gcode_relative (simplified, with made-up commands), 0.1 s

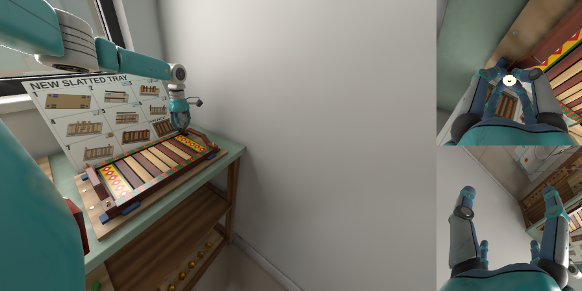R 444 -61 394, 0 0 -100, 0 100 0, 126, tips 0 -73 123, 72 0 123, 0 72 123, -72 0 123. L 476 577 58, -1 -2 -100, -11 -99 2, 16, tips 0 14 123, 14 0 122, 0 -15 122, -16 0 123. Base. Head 42 32. Camera 143 60 331, 63 57 -53, 67 -74 0

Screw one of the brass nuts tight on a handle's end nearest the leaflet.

T2 G91 G1 X0.0 Y0.0 Z0.0 A0.0 B0.0 C0.0 S15.8
T2 M100 (thumb) 0.0 2.1 1.0
T2 M100 (index) 3.1 0.0 1.1
T2 M100 (middle) 0.0 -3.2 1.1
T2 M100 (ring) -3.2 0.0 1.1
